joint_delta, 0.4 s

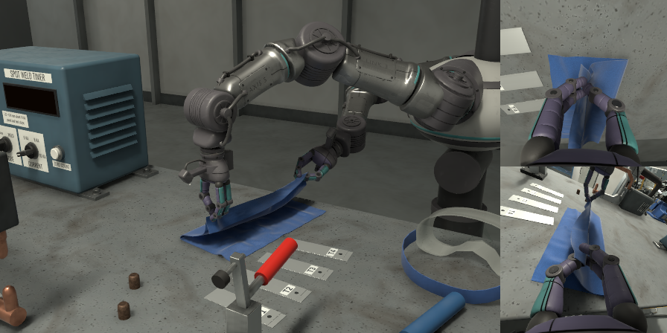R joints 86 -22 70 82 -3 26 -16, 237 296 924, 20 94 -28, 90 -6 43, 0, tips 0 -2 96, 8 1 97, -8 0 97. L joints 119 27 -61 63 45 -69 95, 278 513 922, 0 -1 -100, 98 -19 0, 0, tips 0 4 96, 8 -2 97, -8 -1 97. Torso joints 288. Camera -191 1132 1272, 51 -79 -33, -84 -54 -2

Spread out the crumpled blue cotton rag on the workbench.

R425482499501497525274500t500515491i500488493m500488494 L500520511564510562442500t500486492i500511494m500510495
